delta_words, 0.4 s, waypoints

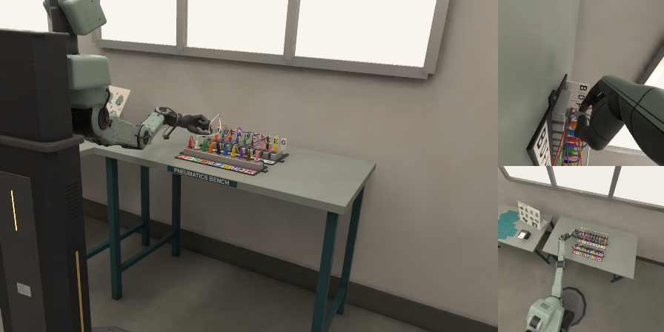R -159 473 1941, 88 42 -23, 33 -20 92, 0, tips 19 43 128, 25 66 131, 8 55 75, -13 52 67. Base. Camera 1400, 2 31 95, 100 -7 0

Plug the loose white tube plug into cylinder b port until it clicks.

R right 1 down 3 tipnear 1t507527483i506474481m500500500r500499501 B500500500
